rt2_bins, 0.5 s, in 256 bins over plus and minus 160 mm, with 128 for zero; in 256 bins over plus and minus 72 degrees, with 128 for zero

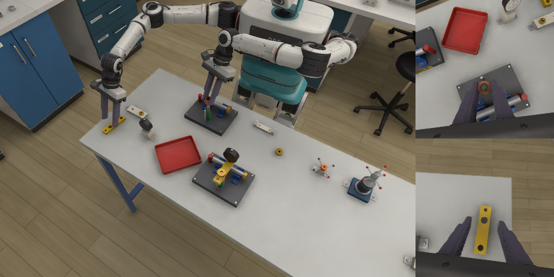R 596 -521 48, 37 -7 -93, -19 -98 0, 57. L 376 -162 139, 35 -13 -93, -34 -94 0, 25. Base. Camera 1066 189 959, -51 -26 -82, -46 89 0

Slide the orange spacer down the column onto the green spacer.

0 128 128 128 128 128 128 142 129 128 124 128 128 127 254 128 128 128
